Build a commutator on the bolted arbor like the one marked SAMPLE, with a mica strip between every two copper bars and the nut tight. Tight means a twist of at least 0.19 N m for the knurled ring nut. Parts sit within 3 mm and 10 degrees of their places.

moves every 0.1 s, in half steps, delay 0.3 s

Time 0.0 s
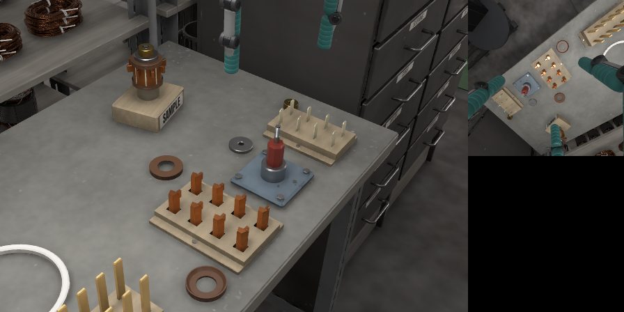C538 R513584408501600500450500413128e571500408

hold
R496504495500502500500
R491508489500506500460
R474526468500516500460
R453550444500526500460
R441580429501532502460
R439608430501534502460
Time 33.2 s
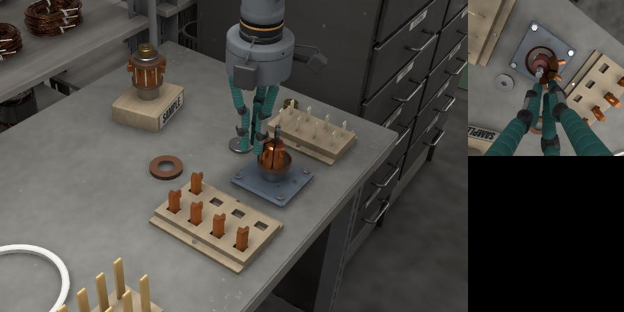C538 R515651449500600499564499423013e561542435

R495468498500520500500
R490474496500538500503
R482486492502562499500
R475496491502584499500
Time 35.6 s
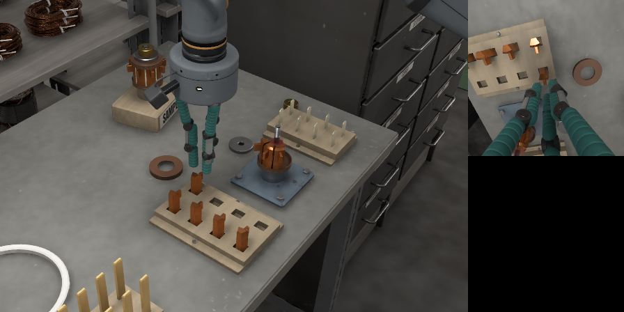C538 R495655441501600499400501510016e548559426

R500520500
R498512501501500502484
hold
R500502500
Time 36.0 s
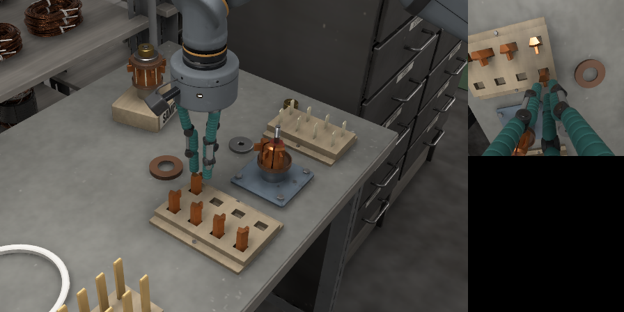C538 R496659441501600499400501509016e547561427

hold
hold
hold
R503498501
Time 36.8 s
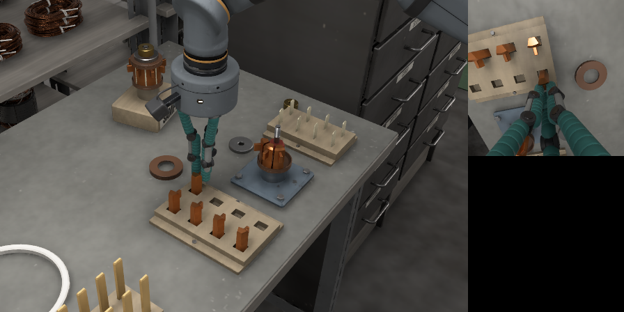C538 R495661441500600499400500509007e547561427

R514446524499454498500
R521462537499430498500
R527482545499410498500
R532494547500398500500
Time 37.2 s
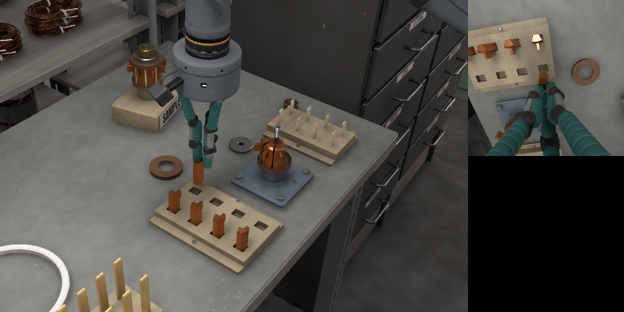C538 R496653443500600500400500501007e549556427

R541500542500394500500
R547502535500394500500
R548502528499402498500
R544504523499418498500e522480512
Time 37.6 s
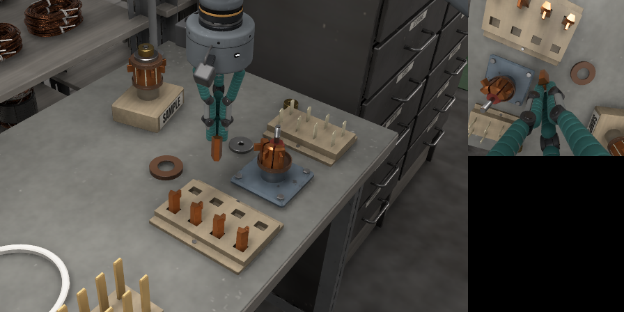C538 R502647452500600500419500442007e554551434

R530504516499444498500
R516502507501470497500
R505500502502486499500
R502500499500496500500
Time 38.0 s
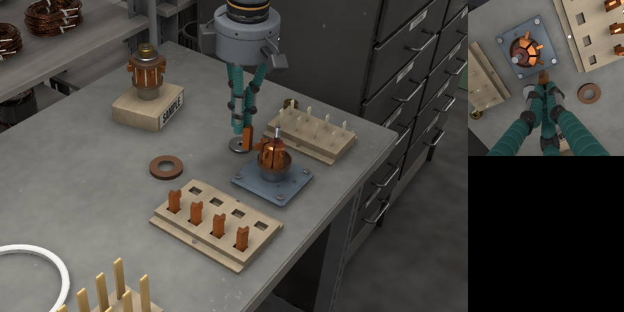C538 R510648458500600499471499404007e560545439

hold
R500500500
hold
R502500499500502500500
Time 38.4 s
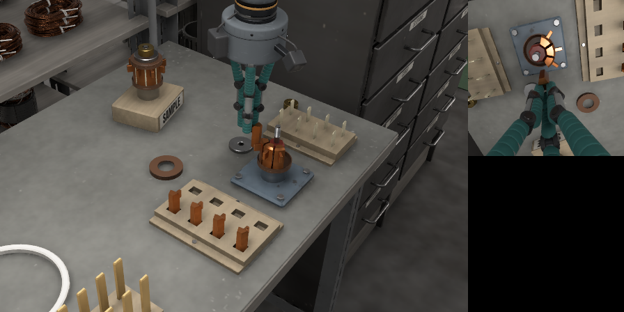C538 R513648459500600500492500400007e561544439

R506500498500504500500
R510500494500506500500
R513500490
R513500490
R513504490
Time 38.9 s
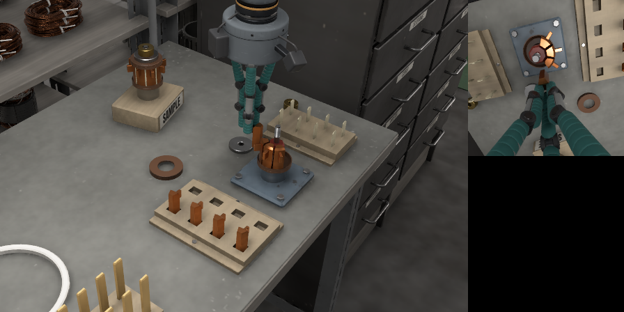C538 R514648459500600500490500401007e561544439

R509510494
R505514496
R502512499
R500508500500502500515
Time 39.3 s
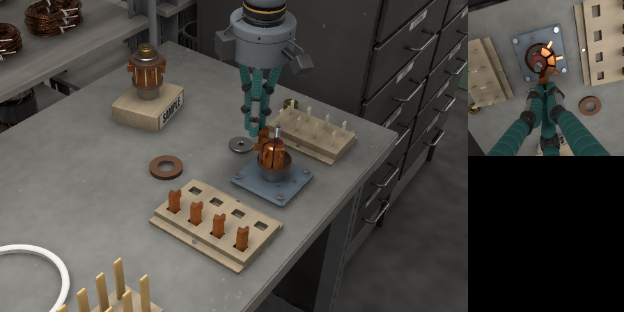C538 R516649457500600500488500401007e562542437

R500504500500502500506
hold
hold
hold
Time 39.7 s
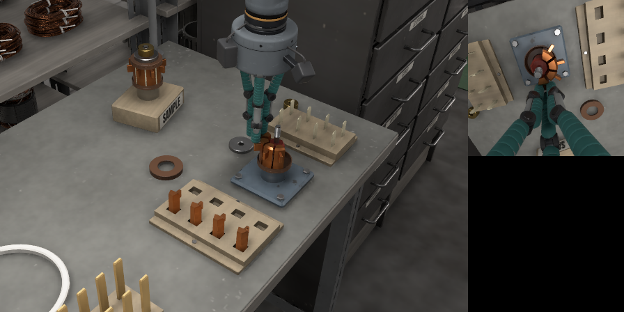C538 R517651457501600500488500401007e562543437

hold
R498498501
R496494502
R498482501
R498470501500502500500
R488468496500512500500
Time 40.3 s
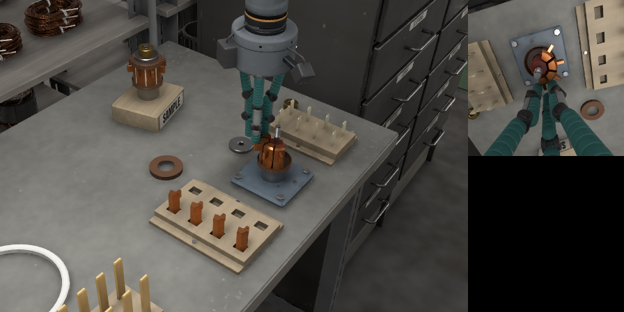C538 R517651457500600500487500401013e562543437

R475474491500528500503
R453490476500554500500
R437508463500578500500
R431524448500592500500
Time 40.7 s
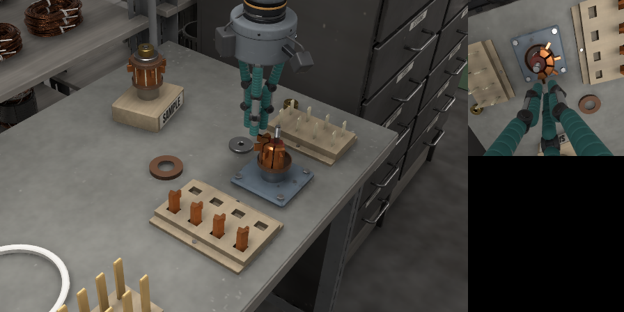C538 R516646457500600500484500401013e563542437

R432532439500600500500
R436536433501602502500
R440536432501600502500
R446528438501588502500
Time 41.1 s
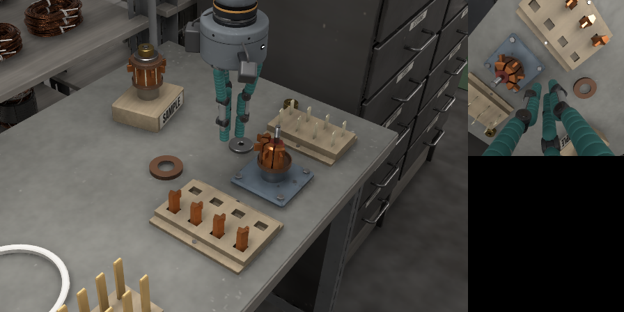C538 R506646451501600499443500418016e555549432

R455520449501572502500
R471510466502548504500
R484504483501526502500
R493500494499510503500
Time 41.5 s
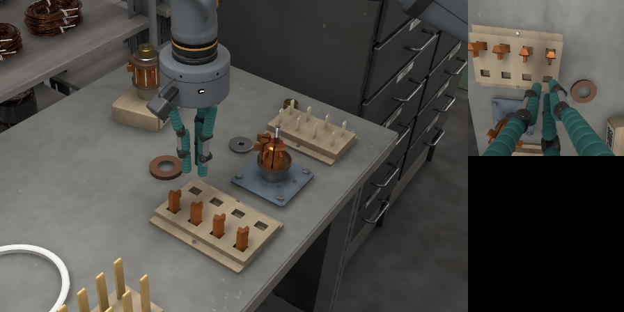C538 R492654435502600499401502485016e545562423

R498500501
hold
hold
R500504500
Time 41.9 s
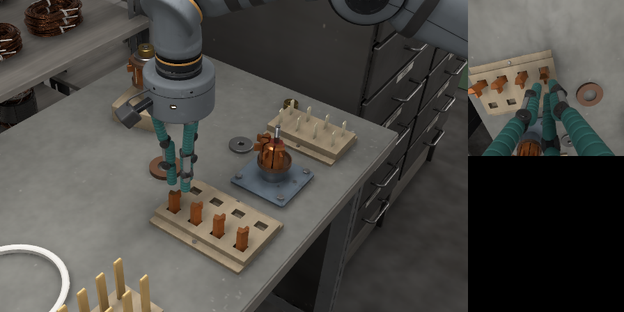C538 R487656430501600500400501510016e543566420

R501510502
R501520502
R500524500
R499520498
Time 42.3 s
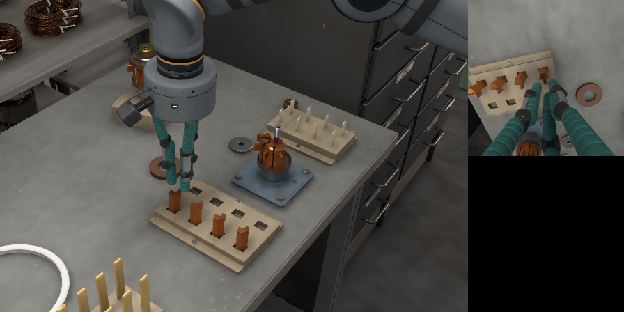C538 R487656430500600499400500509016e543565420

R499512498
R500506500
hold
hold
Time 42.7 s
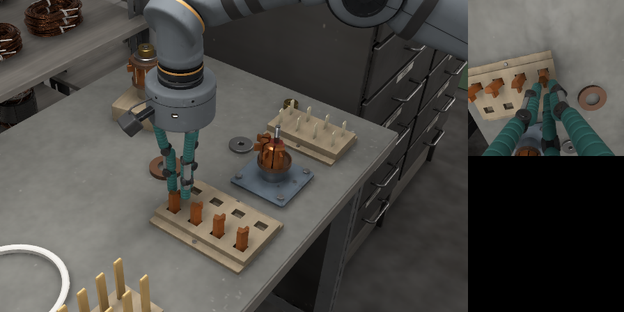C538 R487660430500600499400500509016e543567420

R500500500500500500484
hold
hold
hold
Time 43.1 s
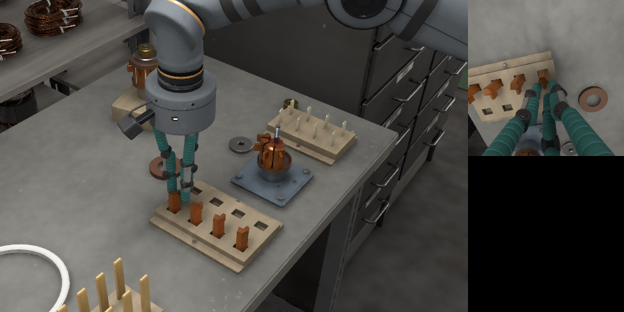C538 R488661430500600499400500509016e543568420

hold
hold
hold
hold
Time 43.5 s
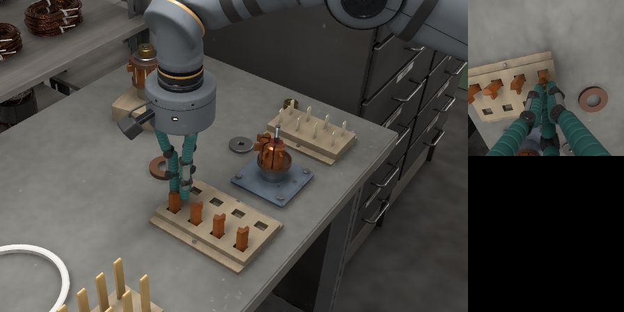C538 R487661430500600499400500509007e543568420

R500498500
R500492500
R500480500
R503458503500498500500
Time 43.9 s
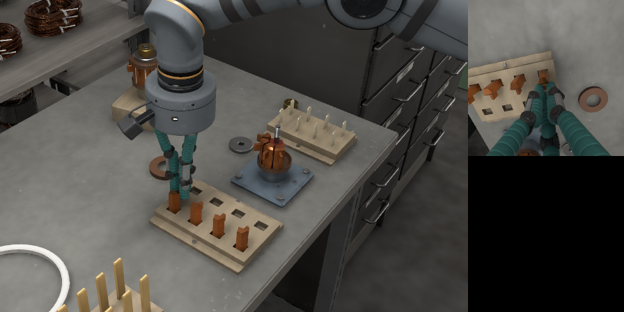C538 R488661430500600499400500509006e543568420

R509442511500494500500
R518446529500486500500
R529462549499476498500
R534482566499470498500
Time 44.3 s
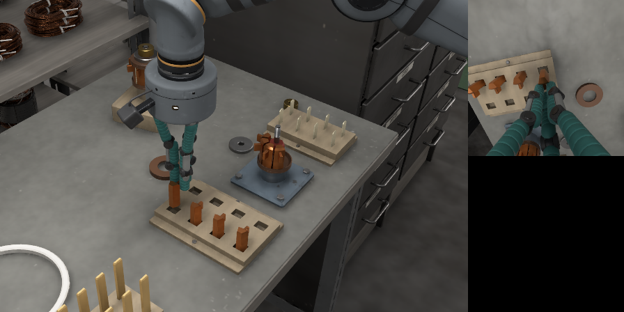C538 R488654431500600499400500508006e544565420

R534494577499466498500
R533500581500464500500
R533500581500464500500
R535500581502464499500
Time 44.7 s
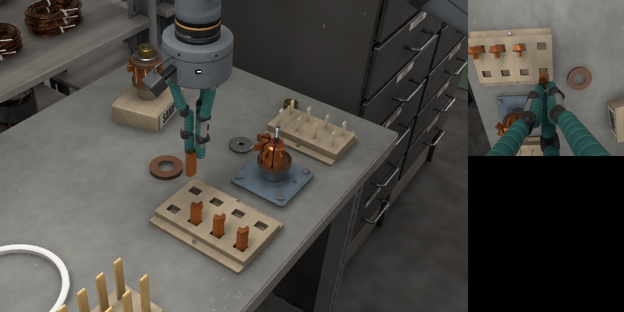C538 R494648442500600499401500489007e548557426

R542500576502464499500
R557500561499464498500
R571498542499464498500
R581500514500468500500
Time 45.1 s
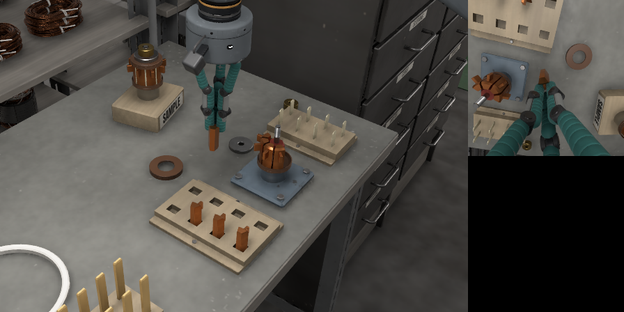C538 R500648458500600499406500466007e552554437

R585502496502474499500
R560502488501484497500e532470483
R531502492e513492488
R511504495498498496500
